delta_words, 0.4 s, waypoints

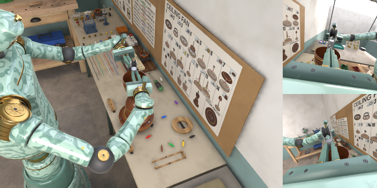R -34 731 890, -20 -2 98, 98 1 20, 10. L -62 739 980, 37 0 -93, -93 0 -37, 2. Base. Camera 1103, 0 70 72, 100 1 0

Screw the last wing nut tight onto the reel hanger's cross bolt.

R right 6 down 2 away 3 tipnear 1 ccw 13 close 10 L right 0 tipaway 0 close 2 B500500500
